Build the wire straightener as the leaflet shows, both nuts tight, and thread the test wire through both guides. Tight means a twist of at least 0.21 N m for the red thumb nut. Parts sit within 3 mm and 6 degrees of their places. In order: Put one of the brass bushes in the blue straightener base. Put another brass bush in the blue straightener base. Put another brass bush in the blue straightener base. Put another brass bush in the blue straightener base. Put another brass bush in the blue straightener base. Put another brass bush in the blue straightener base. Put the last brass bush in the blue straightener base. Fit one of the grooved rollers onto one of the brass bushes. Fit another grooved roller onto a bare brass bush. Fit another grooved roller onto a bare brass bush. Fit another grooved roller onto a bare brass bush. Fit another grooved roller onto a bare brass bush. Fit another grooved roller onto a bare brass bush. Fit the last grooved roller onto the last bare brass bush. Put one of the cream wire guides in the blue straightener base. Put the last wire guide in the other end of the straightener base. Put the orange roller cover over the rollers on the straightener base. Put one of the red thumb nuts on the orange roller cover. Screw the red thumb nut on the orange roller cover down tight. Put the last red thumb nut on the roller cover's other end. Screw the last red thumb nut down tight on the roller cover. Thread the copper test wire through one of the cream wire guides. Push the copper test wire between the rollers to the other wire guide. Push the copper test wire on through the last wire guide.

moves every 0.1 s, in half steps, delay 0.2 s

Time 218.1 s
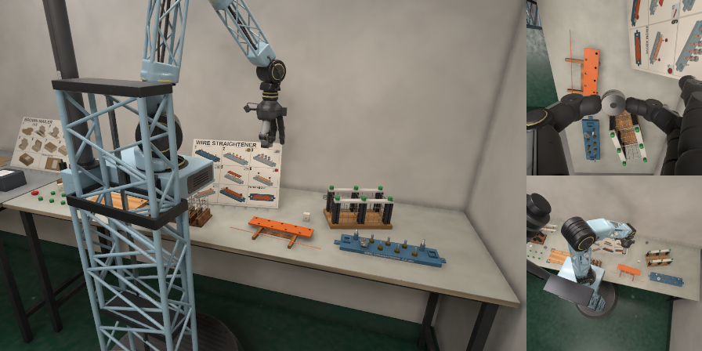C521 R507583548499600500529500596029t500472658i530599675m500524660r470595676e438434500

R594498442
R590498442
R594500440
R594502440500498498500
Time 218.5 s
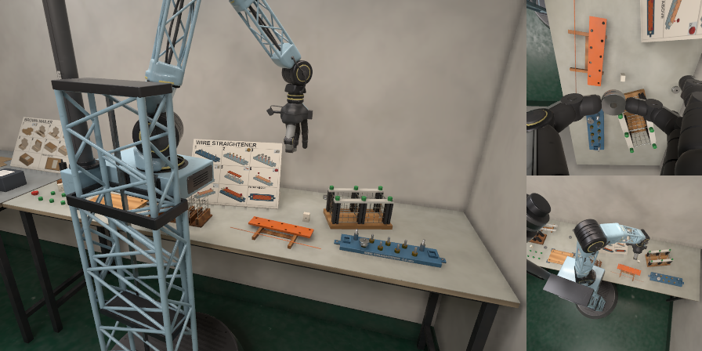C521 R526583537499600501529500596029t500472658i530599675m500524660r470595676e447436499

R592504440e559520480
R592506438498500498500e563524478
R592510438
R592518442
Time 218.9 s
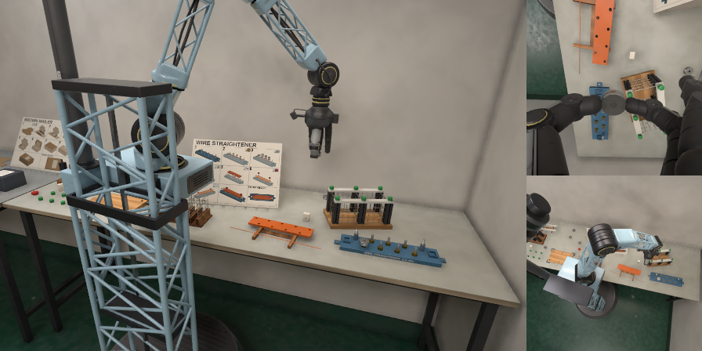C521 R549584522499600500529500596029t500472658i530599675m500524660r470595676e464442494

R590524442
R589530442
R587536444
R583546447
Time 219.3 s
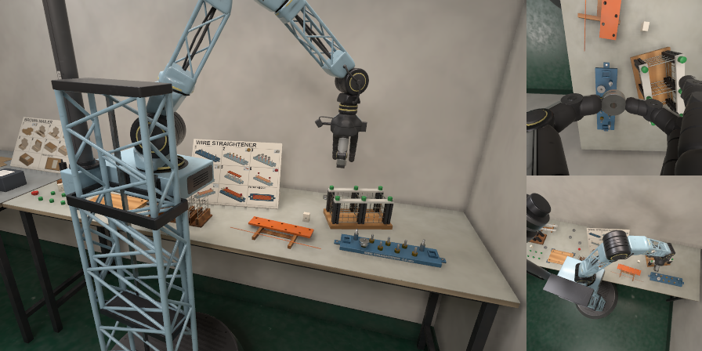C521 R569589509499600500529500596029t500472658i530599675m500524660r470595676e479449490

R579556451
R573566455500498498500
R565574458
R556584464
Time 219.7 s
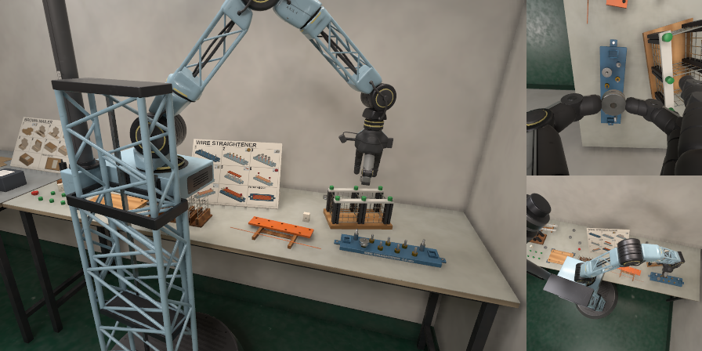C521 R586601498499600500528500596029t500472658i530599675m500524660r470595676e496461486

R548594471
R537600478
R527604484
R517604491
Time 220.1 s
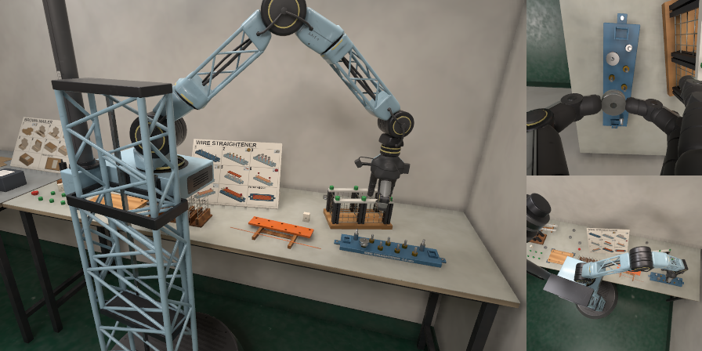C521 R597621491499600500528500596029t500472658i530599675m500524660r470595676e511476482

R510600495e544560491
R504580498
R500556500
R498526504
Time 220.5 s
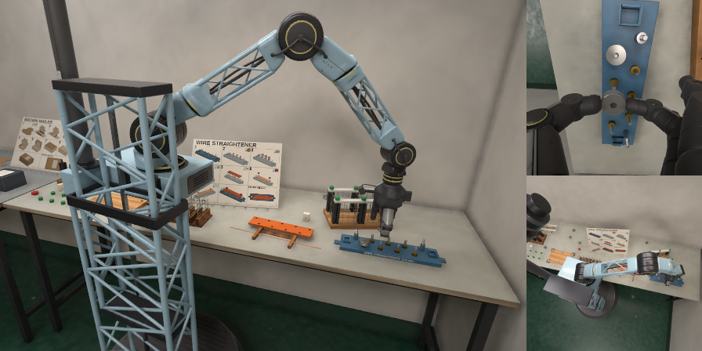C521 R600640489499600500528500596029t500472658i530599675m500524660r470595676e519487481

hold
R500498500
hold
hold
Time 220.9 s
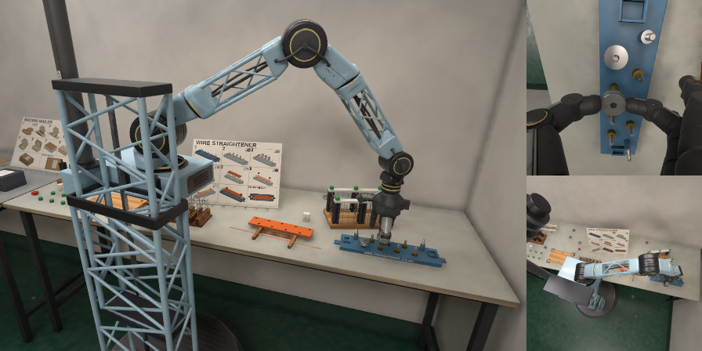C521 R600646489500600500528500596029t500472658i530599675m500524660r470595676e522492481

R500506500
R500516500
R502524500
R502524500
R500528500
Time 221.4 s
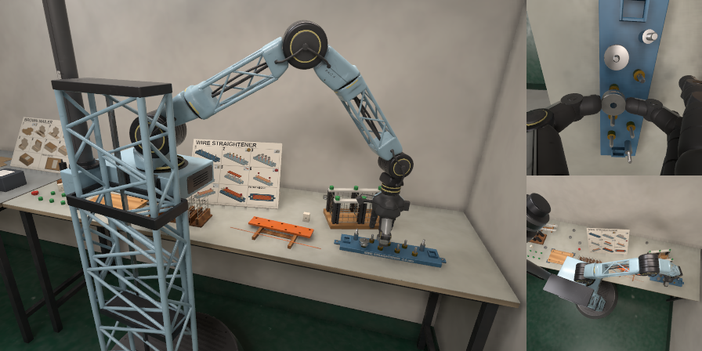C521 R600648489500600500528500596029t500472658i530599675m500524660r470595676e523494481

R498530500
R498518500
R498504500
hold
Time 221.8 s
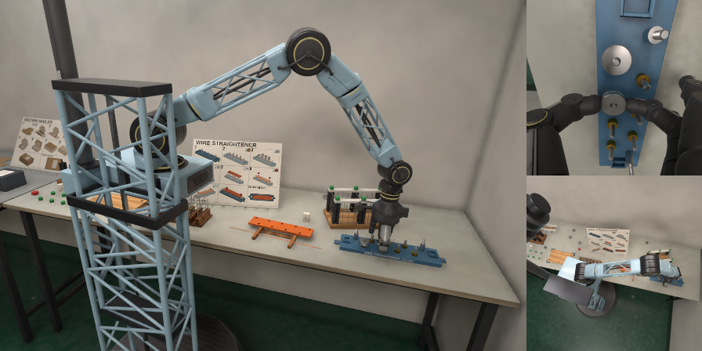C521 R601654489500600500528500596029t500472658i530599675m500524660r470595676e525497481

R500502500
Rt500504498i500499500m500494498
R500500500t500501500m500498500
Rt500499500i500501500m500501500
